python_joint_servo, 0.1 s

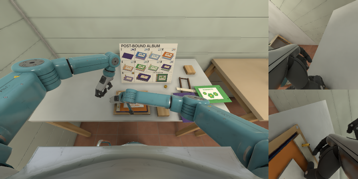R joints 52 7 -86 83 29 -45 -11, 431 114 856, 45 -4 -89, 3 100 -3, 13, tips 16 26 107, 18 63 108, 7 45 65. L joints 81 20 -96 73 94 -111 -159, 435 183 952, 1 -2 -100, 83 -56 2, 29, tips 17 -17 107, 16 -77 108, 6 -44 74. Torso joints 387. Base. Head 0 54. Camera 116 0 1434, 58 0 -81, 0 -100 0
right.servo_j([0.910, 0.114, -1.497, 1.451, 0.503, -0.783, -0.195])
right.gripper.move(0.013)
right.move_thumb(0.016, 0.026, 0.107)
right.move_index(0.018, 0.063, 0.108)
right.move_middle(0.007, 0.045, 0.065)
left.servo_j([1.411, 0.350, -1.671, 1.266, 1.635, -1.929, -2.783])
left.gripper.move(0.029)
left.move_thumb(0.017, -0.017, 0.107)
left.move_index(0.016, -0.077, 0.108)
left.move_middle(0.006, -0.044, 0.074)
torso.move(0.387)
base.move(0.000, 0.000, 0.000)
head.move(0.001, 0.948)

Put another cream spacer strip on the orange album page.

right.servo_j([0.932, 0.124, -1.486, 1.500, 0.518, -0.825, -0.186])
right.gripper.move(0.018)
right.move_thumb(0.016, 0.021, 0.107)
right.move_index(0.017, 0.069, 0.108)
right.move_middle(0.007, 0.044, 0.067)
left.servo_j([1.431, 0.411, -1.733, 1.293, 1.748, -1.848, -2.661])
left.move_thumb(0.016, -0.016, 0.107)
